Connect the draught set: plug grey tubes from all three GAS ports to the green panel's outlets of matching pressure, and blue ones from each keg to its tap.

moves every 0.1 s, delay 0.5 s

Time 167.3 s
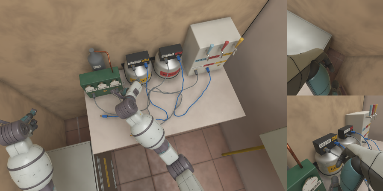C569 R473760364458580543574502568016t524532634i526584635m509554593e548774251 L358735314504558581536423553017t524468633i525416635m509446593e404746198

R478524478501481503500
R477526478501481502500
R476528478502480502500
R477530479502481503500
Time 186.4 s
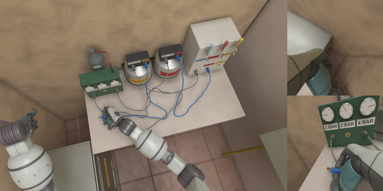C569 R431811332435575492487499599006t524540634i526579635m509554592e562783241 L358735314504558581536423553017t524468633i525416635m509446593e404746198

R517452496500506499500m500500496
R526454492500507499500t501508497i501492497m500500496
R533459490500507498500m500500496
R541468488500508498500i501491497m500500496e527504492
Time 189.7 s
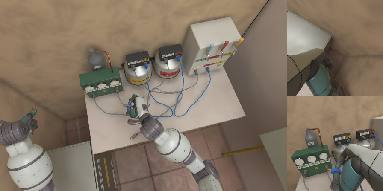C569 R479750333441578519526496597002t523543633i527575635m509556579e582779245 L358735314504558581536423553017t524468633i525416635m509446593e404746198

R550502511501510498500t503510495i502490495m500500502e527498490
R550504511501510498500t502509496i502492496m500500501e526499488
R550504511501510498500i501491496e525498487
R550507510501510498500t501510496e525499485
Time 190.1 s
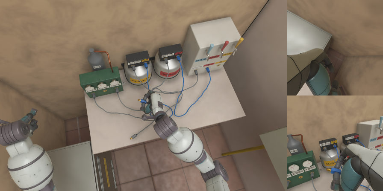C569 R500745337445579527537494593002t523543633i527575635m509556579e594777244 L358735314504558581536423553017t524468633i525416635m509446593e404746198

R550509511501510498500i501490495e523499484
R549511511501510498500t501511495i502489495m500500501e521500483
R548513511501510498500t501512494i502489494e520500483
R548516510501510498500i502488494m500499502e519500483
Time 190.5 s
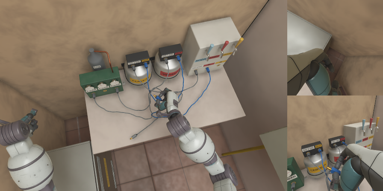C569 R521745342450579535549493587002t525543633i527575635m509556580e604776240 L358735314504558581536423553017t524468633i525416635m509446593e404746199

R548515511501510498500t501513494e516500483
R548514511501510498500t501514493e514500484
R548514511501510498500i503487493e512500485
R547517512500510498500e511501486
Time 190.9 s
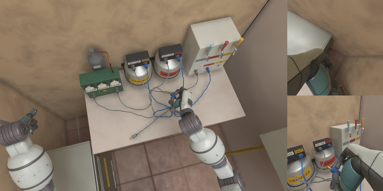C569 R541749346457580542560491579002t525543633i527575635m509556580e614776233 L358735314504558582536423553017t524468633i525416635m509446593e404746198

R547515513501510498500t501515492i503486492e509500489
R547515514501510498500e508500490
R547517514501510498500t501516492i502485492e507500491
R546515515501510498500e506499494
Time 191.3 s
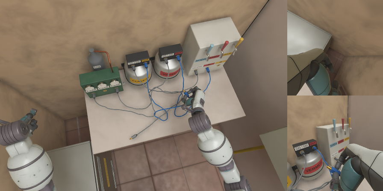C569 R562755351465580549571489570001t525543633i527575635m509555582e621776226 L358734314504558582536423553017t524468633i525416635m509446593e404746199

R546515516501510498500t501517491i502484491m500500499e505499496
R545517516501509498500e503499498
R545516518501509498500t502518490e502499500
R545515519501509498500i504483490e501497503
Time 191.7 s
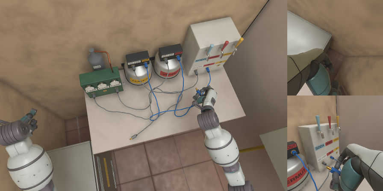C569 R581761356473580553579487560001t525543633i528574635m509555582e625776221 L358735314504558581536423553017t524468633i525416635m509446593e404746198

R545516521501509498500t502519489m500501499e500497506
R543518522501509499500e499497509
R541520524501509499500t501520489i499482489e498496513
R538519527502508498500e495495517
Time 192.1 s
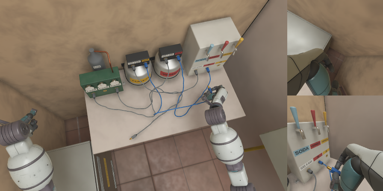C569 R601768363482580557586485548001t525543634i527574635m509555582e627776219 L358735314504558581536423553017t524468633i525416635m509446593e404746198

R533520531501508498500t502521488i497481489m500500499e490494522
R526524535501508498500e485494528
R517525540501508498500t504522487i497481488
R508525545501507498500
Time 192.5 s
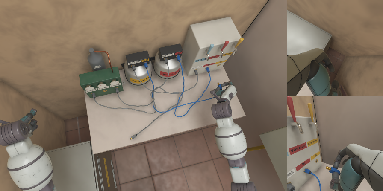C569 R619775371490580560591483537001t526544633i533574635m509556581e627774222 L358735314504558581536423553017t524468633i525416635m509446593e404746198

R500520547501506499500
R495517546501506499500
R493513539501505499500
R492508529
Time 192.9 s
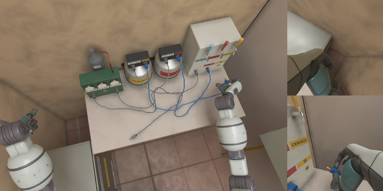C569 R634783383499579561595481526001t524544633i528574636m509556580e624772230 L358735314504558581536423553017t524468633i525416635m509446593e404746198

R495503518
R497501508
hold
hold
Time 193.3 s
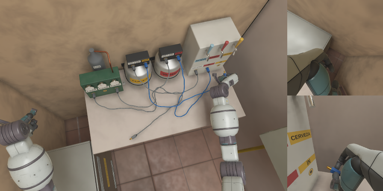C569 R637792402505579562597480517001t525544634i526574636m509556580e611767248 L358735314504558581536423553017t524468633i525416635m509446593e404746199

hold
hold
hold
R500501501
